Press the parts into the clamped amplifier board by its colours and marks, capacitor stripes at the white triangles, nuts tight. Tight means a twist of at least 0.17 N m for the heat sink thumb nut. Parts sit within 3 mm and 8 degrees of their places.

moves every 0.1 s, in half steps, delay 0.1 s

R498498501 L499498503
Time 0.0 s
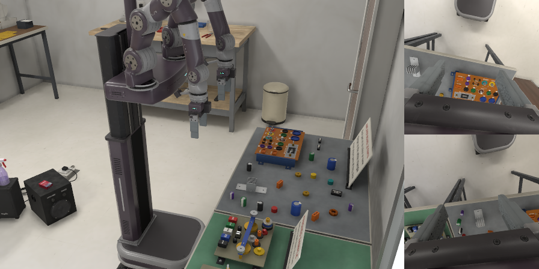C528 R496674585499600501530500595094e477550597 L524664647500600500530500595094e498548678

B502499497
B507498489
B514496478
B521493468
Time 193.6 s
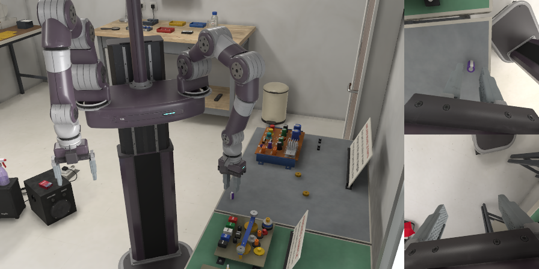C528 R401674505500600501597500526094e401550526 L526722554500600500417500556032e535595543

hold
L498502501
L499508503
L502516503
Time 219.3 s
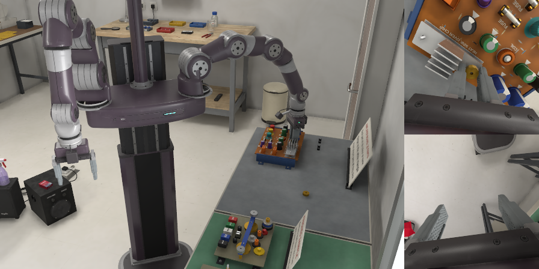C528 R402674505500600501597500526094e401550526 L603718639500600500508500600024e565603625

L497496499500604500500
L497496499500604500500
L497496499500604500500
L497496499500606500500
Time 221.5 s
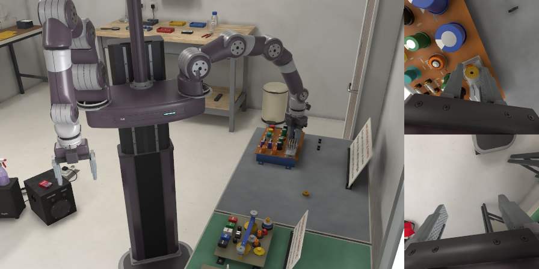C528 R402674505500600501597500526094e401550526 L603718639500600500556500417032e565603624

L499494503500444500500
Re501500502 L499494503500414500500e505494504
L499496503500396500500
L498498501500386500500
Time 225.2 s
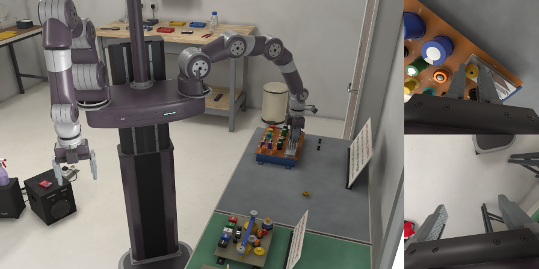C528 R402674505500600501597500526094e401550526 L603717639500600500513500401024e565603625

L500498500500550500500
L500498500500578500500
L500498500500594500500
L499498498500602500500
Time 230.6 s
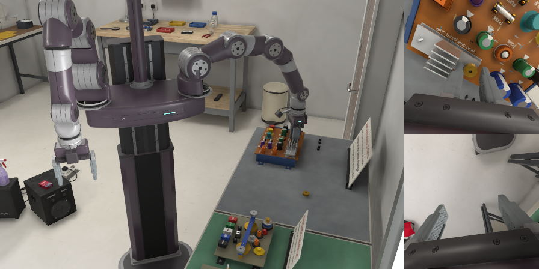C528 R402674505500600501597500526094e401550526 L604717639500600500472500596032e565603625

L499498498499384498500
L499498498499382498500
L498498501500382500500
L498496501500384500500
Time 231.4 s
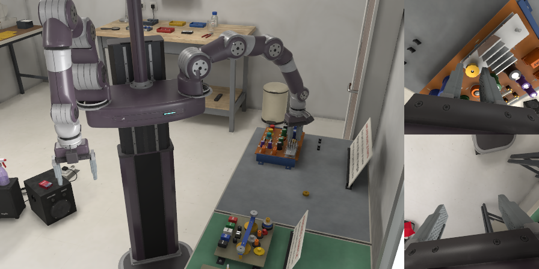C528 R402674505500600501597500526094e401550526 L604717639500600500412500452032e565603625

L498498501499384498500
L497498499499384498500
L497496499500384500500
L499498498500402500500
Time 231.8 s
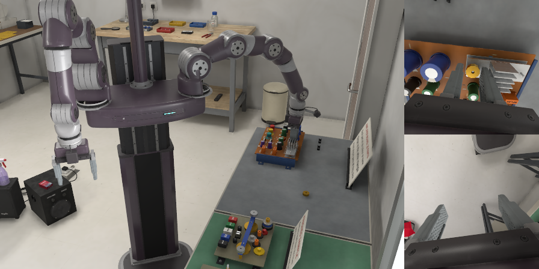C528 R402674505500600501597500526094e401550526 L603717639500600500482500402032e565603625

L498502497502438499500
L498502497502470499500
L499500498500490500500
hold
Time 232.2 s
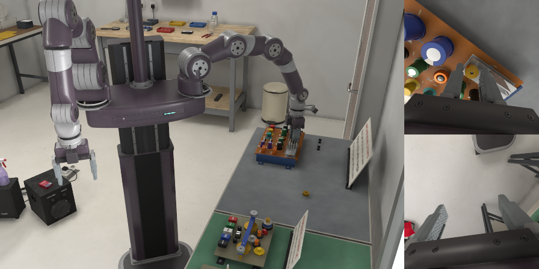C528 R402674505500600501597500526094e401550526 L604718639500600500512500401032e565603625

hold
hold
L497498499500500500468
hold
hold
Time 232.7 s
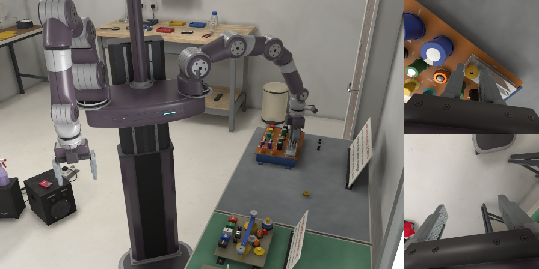C528 R402674505500600501597500526094e401550526 L603718639500600500512500401024e565603625

hold
L497498499500518500500
L497498499500550500500
L497498499500578500500
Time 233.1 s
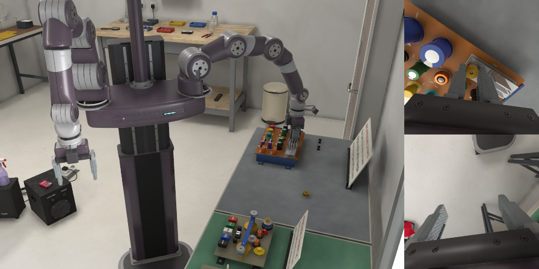C528 R402674505500600501597500526094e401550526 L603718639500600500494500400024e565603625

L497498499500594500500
L497498499500602500500
L497498499500604500500
L497496499500604500500
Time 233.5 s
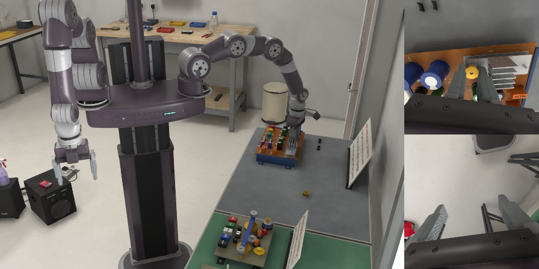C528 R402674505500600501597500526094e401550526 L603718639500600500427500431024e565603625

L497496499500604500500
L497496499500604500500
L497496499500606500500
L497496499500606500500
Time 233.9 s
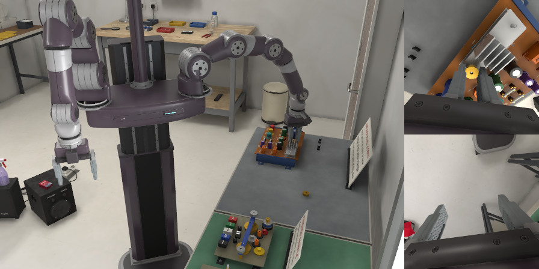C528 R402674505500600501597500526094e401550526 L603718639500600500400500504024e565603625

L497496499500604500500
L497496499500604500500
L497496499500604500500
L497496499500604500500
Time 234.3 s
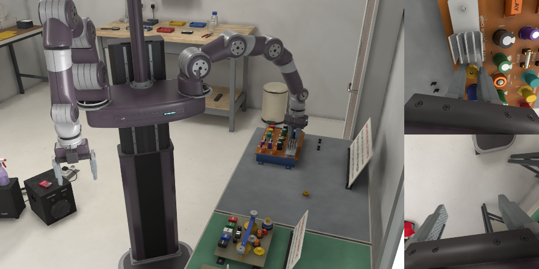C528 R402674505500600501597500526094e401550526 L603718639500600500433500574024e565603625

L497496499500606500500
L497496499500606500500
L497496499500604500500
L497496499500604500500
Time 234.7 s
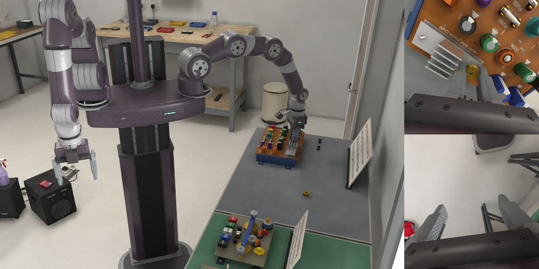C528 R402674505500600501597500526094e401550526 L603718639500600500507500600024e565603625

L497496499500604500500
L497496499500606500500
L497496499500606500500
L497496499500604500500
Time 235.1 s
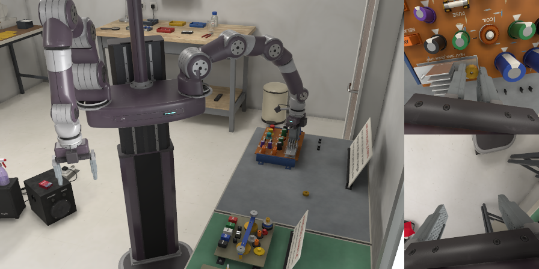C528 R402674505500600501597500526094e401550526 L603718639500600500577500564024e564603625

L497496499500604500500
Re501500502 L497496499500604500500e507496500
L497496499500604500500
L497496499500606500500
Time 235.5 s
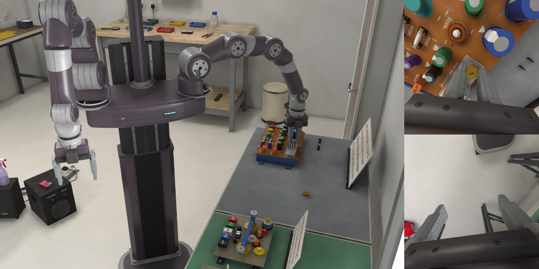C528 R402674505500600501597500526094e401550526 L603718639500600500599500490024e565603625

L497496499500606500500
L497496499500598500500
L497496499500588500500
L497496499500564500500
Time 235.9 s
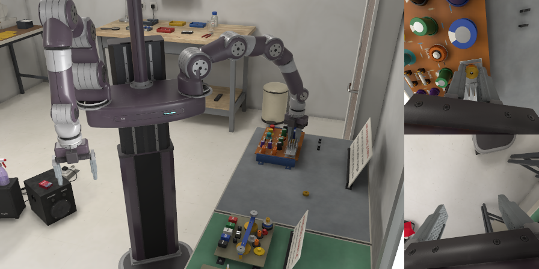C528 R402674505500600501597500526094e401550526 L603718639500600500566500425024e565603625

L497496499500528500500
L497496499500506500500
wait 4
L497494499
hold
hold
L497494499500500500510
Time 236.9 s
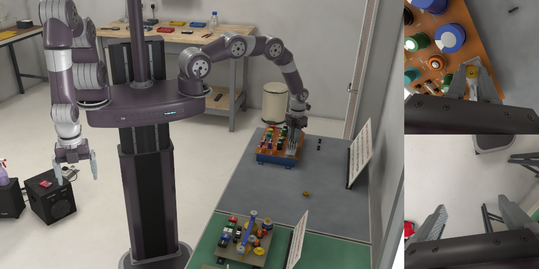C528 R402674505500600501597500526094e401550526 L603718639500600500556500417024e565603625

L497494499500500500508
hold
hold
L498498501500480500500
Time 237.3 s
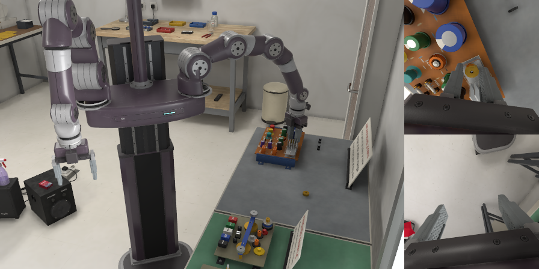C528 R402674505500600501597500526094e401550526 L603717639500600500556500417032e565603625

L499494503500446500500
L499494503500416500500
L499496503502398499500
L498496501502390499500
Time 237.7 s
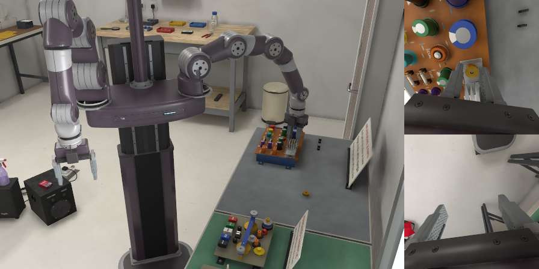C528 R402674505500600501597500526094e401550526 L604717639500600500588500452032e565602625

L497496499500386500500
L497498499500386500500
L500498500500386500500
L500498500500386500500
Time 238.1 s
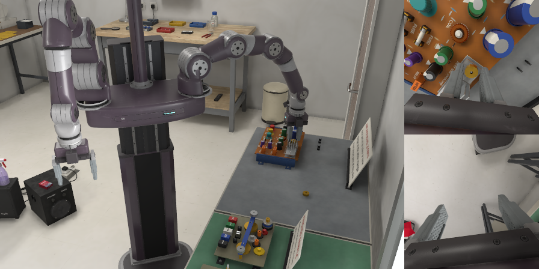C528 R402674505500600501597500526094e401550526 L603717639500600500593500536032e565602625

L497498499500386500500
L497498499500386500500
L497498499500386500500
L497498499500386500500
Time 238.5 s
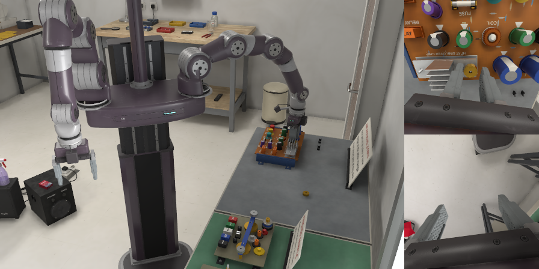C528 R402674505500600501597500526094e401550526 L604717639500600500533500594032e565602625

L498498501500386500500
L499498498500388500500
L499498498500388500500
L497498499500386500500
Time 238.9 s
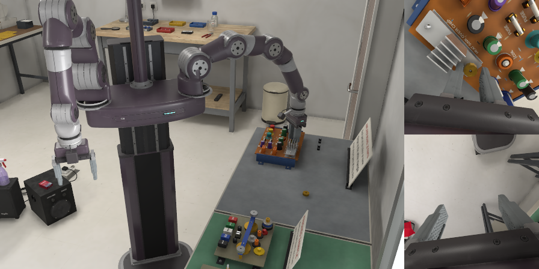C528 R402674505500600501597500526094e401550527 L604717639500600500449500586032e565603625

L497498499500386500500
L498496501502386499500
L498496501502386499500
L497498499499386498500
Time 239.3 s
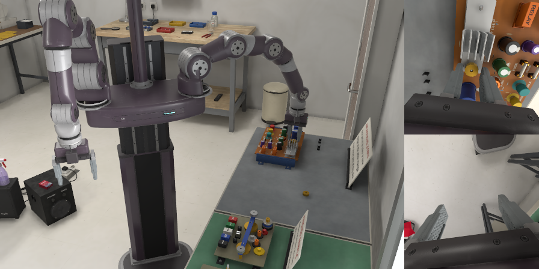C528 R402674505500600501597500526094e401550526 L604717639500600500401500517032e565602625

L499498498499386498500
L499500498500406500500
L498502497500440500500
L498502497500470500500
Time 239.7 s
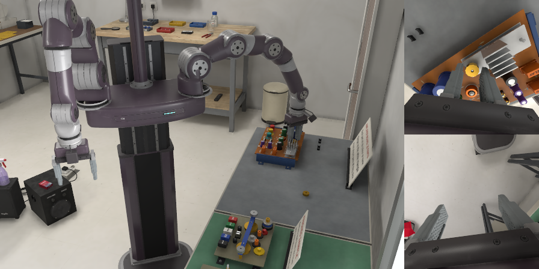C528 R402674505500600501597500526094e401550527 L603717639500600500417500444032e565603625

hold
L497498499
hold
hold
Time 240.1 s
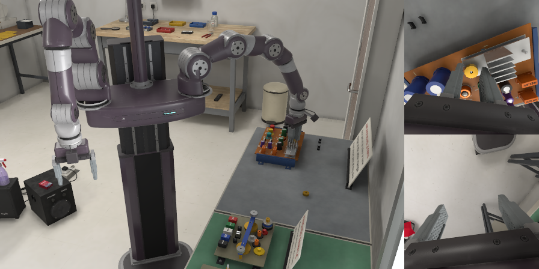C528 R402674505500600501597500526094e401550526 L603717639500600500422500438032e565603625

hold
hold
L500500500
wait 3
L497498499502500499468
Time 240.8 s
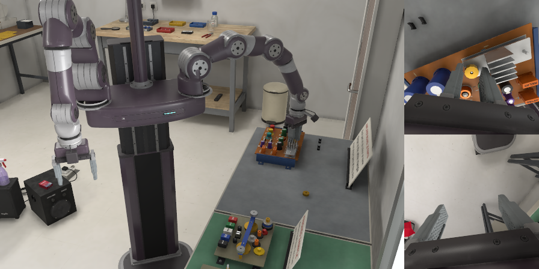C528 R402674505500600501597500526094e401550526 L604718639500600500421500438032e565603625

hold
L498498501500500500500
hold
L497498499500516500500
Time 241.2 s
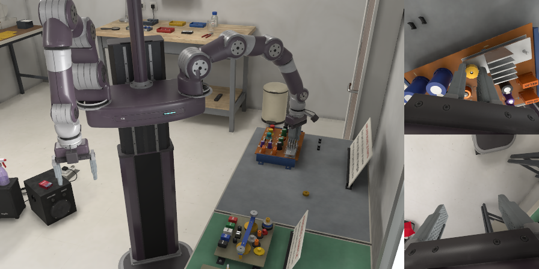C528 R402674505500600501597500526094e401550526 L603718639500600500422500438023e565603625

L497498499500548500500
L497498499500574500500
L497496499500590500500
L497496499500598500500
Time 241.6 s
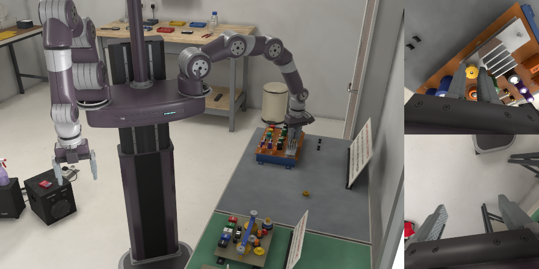C528 R402674505500600501597500526094e401550526 L603718639500600500401501484023e565603625

L497496499500600500500
L497496499500600500500
L497496499500600500500
L497496499500600500500
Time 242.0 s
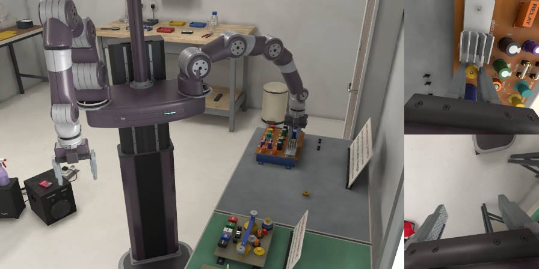C528 R402674505500600501597500526094e401550526 L603718639501600500418500557023e565603625

L497496499500600500500
L497496499500600500500
L497496499500600500500
L497496499500600500500
